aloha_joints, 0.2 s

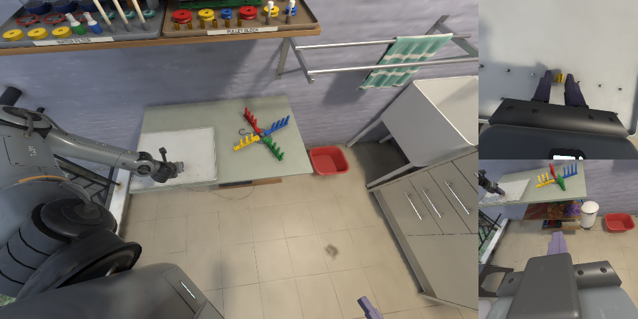R joints -15 114 -56 128 36 27 58, 310 -327 229, 49 76 -43, 84 -55 0, 0. L joints 17 90 -79 119 -7 -52 -45, 280 516 34, 37 39 -85, 72 -69 0, 28. Torso joints 510. Base. Camera 209 40 804, 35 29 -89, 63 -77 0
[0.298, 1.569, -1.374, 2.081, -0.125, -0.905, -0.777, 0.30, -0.269, 1.989, -0.982, 2.229, 0.622, 0.480, 1.009, 0.00, 0.510, 0.000, 0.000, 0.000]

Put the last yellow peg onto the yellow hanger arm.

[0.304, 1.554, -1.365, 2.057, -0.163, -0.897, -0.758, 0.30, -0.269, 1.989, -0.983, 2.230, 0.622, 0.480, 1.009, 0.00, 0.510, 0.000, 0.000, 0.000]
